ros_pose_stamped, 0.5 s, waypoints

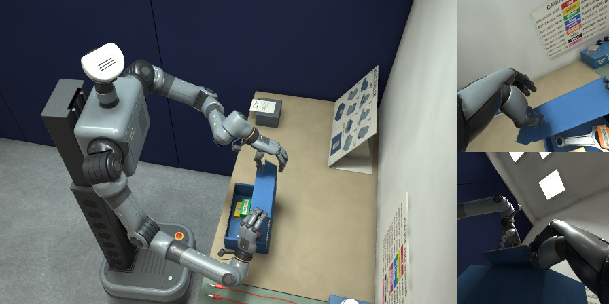R 570 -192 1042, 42 91 5, -10 0 99, 0, tips 20 40 122, 24 54 126, 6 53 125, -13 52 123. L 605 -27 1097, 14 -17 -98, -99 -3 -14, 52, tips 17 -12 123, 27 -80 125, 6 -81 124, -16 -81 121. Base. Camera 603 -1050 2406, -9 63 -77, 99 12 -2
right_pose: {position: {x: 0.5702, y: -0.1915, z: 1.0419}, orientation: {x: 0.118, y: 0.681, z: 0.698, w: 0.188}}
right_gripper: {position: 0.0000}
right_thumb: {thumb_x: 0.0199, thumb_y: 0.0404, thumb_z: 0.1221}
right_index: {index_x: 0.0241, index_y: 0.0540, index_z: 0.1260}
right_middle: {middle_x: 0.0056, middle_y: 0.0535, middle_z: 0.1250}
right_ring: {ring_x: -0.0130, ring_y: 0.0521, ring_z: 0.1228}
left_pose: {position: {x: 0.6049, y: -0.0265, z: 1.0966}, orientation: {x: 0.710, y: -0.695, z: 0.111, w: 0.012}}
left_gripper: {position: 0.0519}
left_thumb: {thumb_x: 0.0169, thumb_y: -0.0122, thumb_z: 0.1233}
left_index: {index_x: 0.0266, index_y: -0.0804, index_z: 0.1248}
left_middle: {middle_x: 0.0056, middle_y: -0.0808, middle_z: 0.1244}
left_ring: {ring_x: -0.0157, ring_y: -0.0813, ring_z: 0.1210}
base: {forward: 0.0000, left: 0.0000, turn_left: 0.000}

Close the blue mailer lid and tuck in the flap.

right_pose: {position: {x: 0.5716, y: -0.1910, z: 1.0355}, orientation: {x: 0.123, y: 0.684, z: 0.696, w: 0.180}}
right_thumb: {thumb_x: 0.0205, thumb_y: 0.0603, thumb_z: 0.1134}
right_index: {index_x: 0.0231, index_y: 0.0372, index_z: 0.1190}
right_middle: {middle_x: 0.0056, middle_y: 0.0449, middle_z: 0.1213}
right_ring: {ring_x: -0.0120, ring_y: 0.0413, ring_z: 0.1178}
left_pose: {position: {x: 0.6074, y: -0.0605, z: 1.0616}, orientation: {x: 0.639, y: -0.768, z: 0.029, w: -0.017}}
left_thumb: {thumb_x: 0.0169, thumb_y: -0.0125, thumb_z: 0.1233}
left_index: {index_x: 0.0269, index_y: -0.0795, index_z: 0.1248}
left_middle: {middle_x: 0.0056, middle_y: -0.0812, middle_z: 0.1244}
left_ring: {ring_x: -0.0161, ring_y: -0.0817, ring_z: 0.1210}
base: {forward: 0.0001, left: 0.0000, turn_left: 0.000}
